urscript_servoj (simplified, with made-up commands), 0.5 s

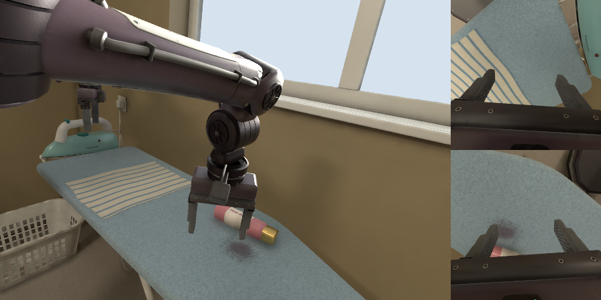R joints 28 71 -34 85 -79 -12 52, 441 -462 986, 7 8 -99, -65 76 2, 87. L joints 108 34 -127 104 -61 8 122, 466 169 1039, 0 0 -100, 58 82 0, 95. Torso joints 891. Base. Camera 126 -716 1289, 73 60 -33, 66 -74 12
right: servoj([0.4815, 1.2381, -0.5861, 1.4799, -1.3828, -0.2085, 0.9114])
right: rq_move(53)
left: servoj([1.8773, 0.5981, -2.2107, 1.8092, -1.0652, 0.1392, 2.1218])
left: rq_move(35)
set_torso([0.891])
set_base([0.000, 0.000, 0.0000])

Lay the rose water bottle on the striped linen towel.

right: servoj([1.1293, 0.8749, -1.1828, 0.9150, -1.4391, -0.1989, 0.1745])
right: rq_move(79)
left: servoj([1.7559, 0.5295, -2.2112, 1.9459, -1.0015, -0.0460, 1.7991])
left: rq_move(60)
set_base([0.000, 0.000, 0.0011])
